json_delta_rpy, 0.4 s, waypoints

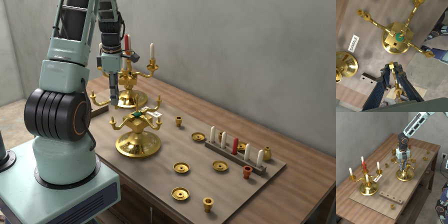R 407 312 990, 0 2 -100, -70 -71 -1, 15. Base. Camera -275 -615 1613, 62 60 -51, 70 -71 1

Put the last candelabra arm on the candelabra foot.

{"arm": {"position": {"x": 14.0, "y": -35.0, "z": 13.3}, "rotation": {"roll": -0.8, "pitch": 0.1, "yaw": -21.9}, "grip": 0.04}, "base": {"forward": -0.3, "left": 0.1, "turn_left": 0.0}}
